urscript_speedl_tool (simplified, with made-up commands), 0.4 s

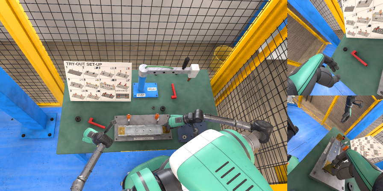R 267 1241 389, -15 99 -1, -99 -15 -3, 0, tips 15 40 124, 24 53 125, 6 54 125, -10 42 56, -22 42 51. L -191 1165 301, 0 100 0, 87 0 -49, 14, tips 15 -33 124, 23 -61 125, 7 -61 125, -10 -41 66, -21 -39 59. Base. Camera 1336, 7 89 44, 100 -8 0

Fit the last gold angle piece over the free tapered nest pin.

right: speedl(in_tool([0.000, 0.000, 0.006, 0.00, 0.00, 0.00]), a=5)
right: rq_move(255)
right: set_thumb([-0.004, -0.032, 0.011])
right: set_index([0.004, 0.020, 0.007])
right: set_middle([0.002, 0.017, 0.005])
right: set_ring([0.000, 0.000, 0.000])
right: set_little([0.000, 0.000, 0.000])
left: speedl(in_tool([0.000, 0.000, 0.000, 0.00, 0.00, 0.00]), a=5)
left: rq_move(220)
left: set_thumb([0.000, 0.000, 0.000])
left: set_index([0.000, 0.000, 0.000])
left: set_middle([0.000, 0.000, 0.000])
left: set_ring([0.000, 0.000, 0.000])
left: set_little([0.000, 0.000, 0.000])
set_base([0.000, 0.000, 0.000])
